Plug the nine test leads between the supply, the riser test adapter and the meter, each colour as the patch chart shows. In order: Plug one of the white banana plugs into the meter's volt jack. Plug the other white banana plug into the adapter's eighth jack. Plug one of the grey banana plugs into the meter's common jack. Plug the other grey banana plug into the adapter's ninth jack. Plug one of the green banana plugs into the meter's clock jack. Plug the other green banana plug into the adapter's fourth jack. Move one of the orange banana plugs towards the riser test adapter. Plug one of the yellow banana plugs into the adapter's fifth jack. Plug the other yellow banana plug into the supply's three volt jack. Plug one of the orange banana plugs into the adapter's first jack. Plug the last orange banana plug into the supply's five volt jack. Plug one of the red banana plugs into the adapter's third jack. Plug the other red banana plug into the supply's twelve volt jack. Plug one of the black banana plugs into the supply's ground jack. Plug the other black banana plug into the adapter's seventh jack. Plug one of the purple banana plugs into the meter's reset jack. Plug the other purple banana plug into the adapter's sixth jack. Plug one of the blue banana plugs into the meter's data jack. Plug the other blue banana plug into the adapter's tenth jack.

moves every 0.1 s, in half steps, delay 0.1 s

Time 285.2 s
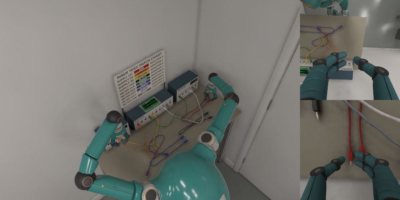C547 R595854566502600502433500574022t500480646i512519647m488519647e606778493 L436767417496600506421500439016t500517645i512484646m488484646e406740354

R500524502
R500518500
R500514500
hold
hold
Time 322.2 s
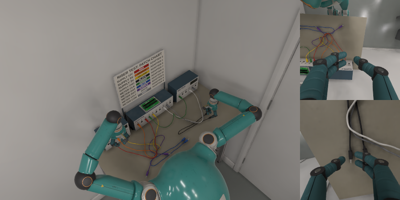C547 R588851521502600501456500590022t500480646i512519647m488519647e631777463 L436767417496600506421500439016t500517645i512484646m488483647e406741355

R500528500
R500522500
R500518500e500506504
R500514500
R500508500
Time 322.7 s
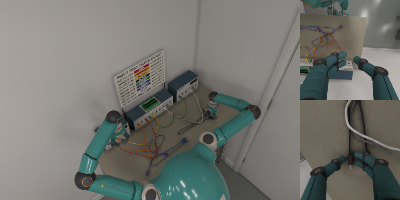C547 R588857522502600501455500589022t500480646i512519647m488519647e631777464 L436767417496600506421500439016t500517645i512484646m488483647e406741355

hold
hold
Rt500504500i500496500m500496500
Ri500495500m500495500
Rt500505500m500495500
Rt500505500i500495500m500495500
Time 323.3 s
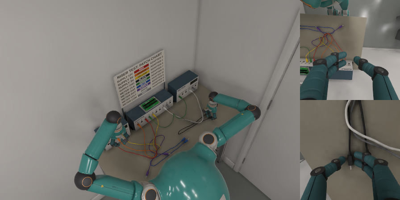C547 R588857522502600501455500589018t500481645i512517647m488517647e631777465 L436767417496600506421500439016t500517645i512484646m488483647e406740355

Ri500495500m500495500
Rt500505500i500495500m500495500
Rt500505500i500495500m500495500
Rt500501500i500499500m500499500
Rt500511495i500492496m500492496
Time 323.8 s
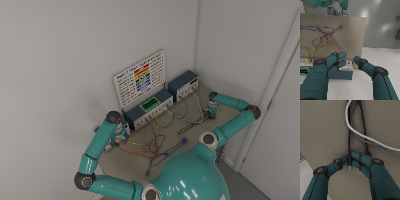C547 R588857521502600501455500589009t500485646i512511647m488511647e631777465 L436767417496600506421500439016t500517645i512484646m488483647e406740355

Rt500521489i500485492m500484492
Rt500528484i500480489m500479489
Rt500526486m500480490
Ri500481491
hold
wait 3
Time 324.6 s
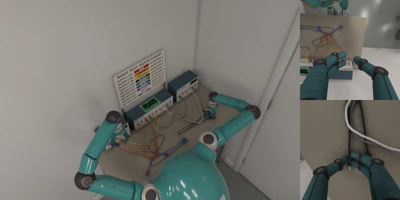C547 R588858521502600501455500589006t500487644i512510646m488510646e631777465 L436767417496600506421500439016t500517645i512484646m488483647e406740355

hold
R500500500
R498472500500498500500
R492434500500494500500
R476406495500480498500
R460394490502466496500e496504508
R440396489504450494500
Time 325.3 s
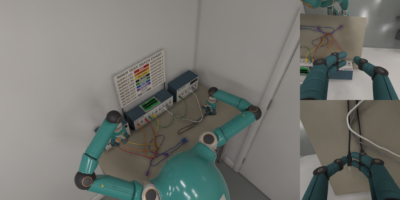C547 R585842521503600502446500584006t500487644i512510646m488510646e631777463 L436767417496600506421500439016t500517645i512484646m488483647e406740355

R425402486504436494500
R417408484504428494500
R415414482506426494500
R415416484508426496500
R415418484508426498500
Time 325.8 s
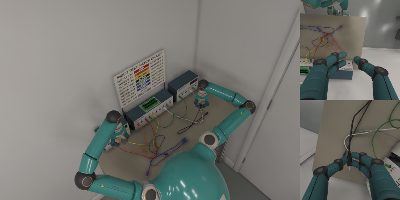C547 R561814517503599512404500529006t500487644i512510646m488510646e623773475 L436767417496600506421500439016t500517645i512484646m488483647e406741355

R415416484508426498500
R415416484508426500500
R417416484508428500500
R419416484508428502500
R423410484510430504500e447462526
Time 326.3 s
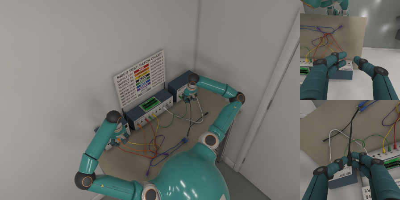C547 R538790513492598518408500460006t500487644i512510646m488510646e608765487 L436767417496600506421500439016t500517645i512484646m488483647e406741355

R431400487514436509500
R453388488519450515500
R476384491523466521500
R498380496527482527500i500480490m500480490
R510378498529494529500
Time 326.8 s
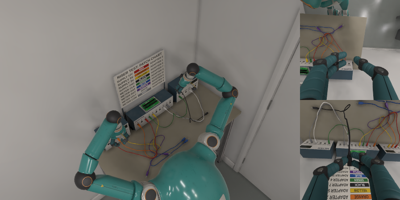C547 R526763510471592527432500427006t500487644i512510646m488510646e600758489 L436767417496600506421500439016t500517645i512484646m488483647e406741355

R518376499529498531500e507480484
R518378499529500531500e505478484
R520378499529502531500e494482492
R518378499529500531500
R518380501529500531500
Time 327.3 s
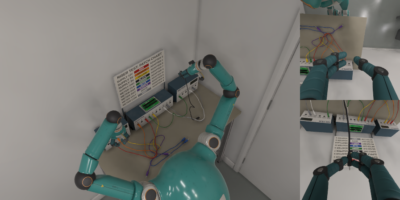C547 R531725511444566550433500426006t500487644i512510646m488510646e599751485 L436767417496600506421500439016t500517645i512484646m488483647e406741355

R518378499529500531500
R518380499527502531500
R516380501527502529500e472472497
R516380501527500529500e462468498
R516382503525500527500
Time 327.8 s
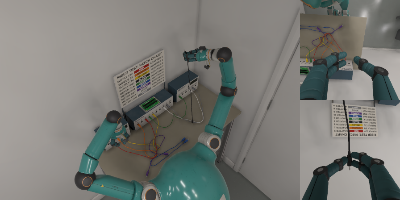C547 R535694511431537562433500426006t500487644i512510646m488510646e594745484 L436767417496600506421500439016t500517645i512484646m488483647e406741355

R516386503523502523500
R514392501521502521500e461456478
R512412501517502519500e465464480
R508436502511502513500e471474485
R504466502508502506500e480486493
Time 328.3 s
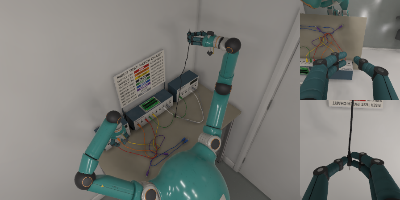C547 R539664512426511567433500426006t500487644i512510646m488510646e582732478 L436767417496600506421500439016t500517645i512484646m488483647e406741355

hold
R500500502500500502500
hold
hold
hold
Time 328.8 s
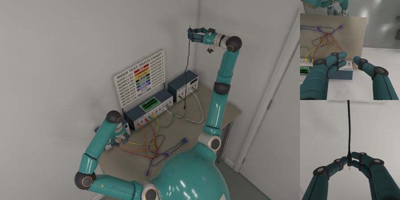C547 R539662512426509567433500426006t500487644i512510646m488510646e581732478 L436767417496600506421500439016t500517645i512484646m488483647e406741355

hold
hold
hold
hold
hold
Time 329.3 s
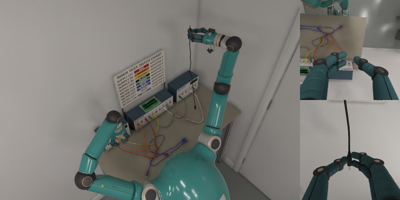C547 R539662512426509567433500426006t500487644i512510646m488510646e581732478 L436767417496600506421500439016t500517645i512484646m488483647e406741355

hold
Rt500524487m500479489
hold
hold
hold
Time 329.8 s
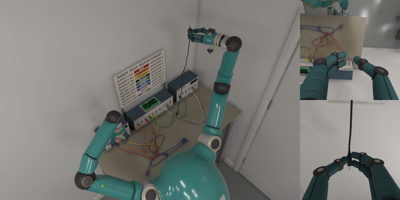C547 R539662512426509567433500426006t500487644i512510646m488510646e581732478 L436767417496600506421500439016t500517645i512484646m488483647e406741355

hold
hold
hold
hold
hold
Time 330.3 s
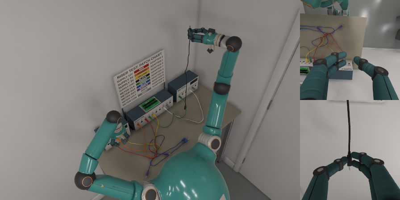C547 R539662512426509567433500426006t500487644i512510646m488510646e581732478 L436767417496600506421500439016t500517645i512484646m488483647e406741355

hold
hold
hold
hold
hold
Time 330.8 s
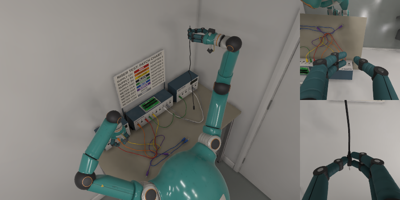C547 R539662512426509567433500426006t500487644i512510646m488510646e581732478 L436767417496600506421500439016t500517645i512484646m488483647e406741355

hold
hold
hold
hold
hold
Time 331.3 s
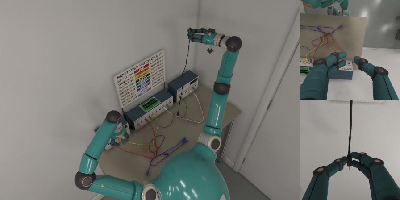C547 R539662512426509567433500426006t500487644i512510646m488510646e581732478 L436767417496600506421500439016t500517645i512484646m488483647e406741355

hold
hold
hold
hold
hold
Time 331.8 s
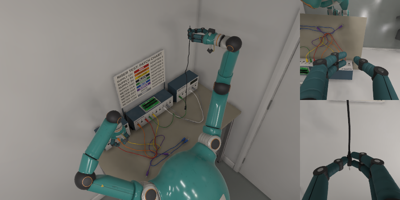C547 R539662512426509567433500426006t500487644i512510646m488510646e581732478 L436767417496600506421500439016t500517645i512484646m488483647e406741355

hold
hold
hold
Rt500524488i500479489
hold
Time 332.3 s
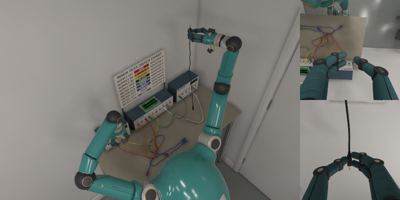C547 R539662512426509567433500426006t500487644i512510646m488510646e581732478 L436767417496600506421500439016t500517645i512484646m488483647e406741355

hold
hold
hold
hold
hold
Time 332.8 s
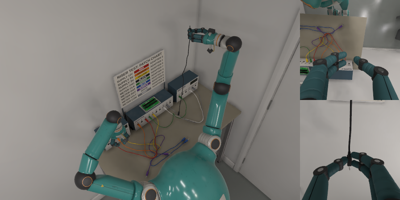C547 R539662512426509567433500426006t500487644i512510646m488509646e581732478 L436767417496600506421500439016t500517645i512484646m488483647e406741355

hold
hold
hold
hold
hold
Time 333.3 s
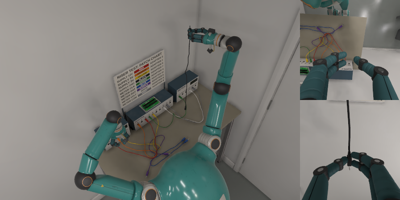C547 R539662512426509567433500426006t500487644i512510646m488509646e581732478 L436767417496600506421500439016t500517645i512484646m488483647e406741355

hold
hold
hold
hold
hold
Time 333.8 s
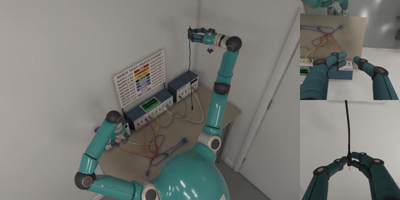C547 R539662512426509567433500426006t500487644i512510646m488509646e581732478 L436767417496600506421500439016t500517645i512484646m488483647e406741355

hold
hold
hold
hold
hold
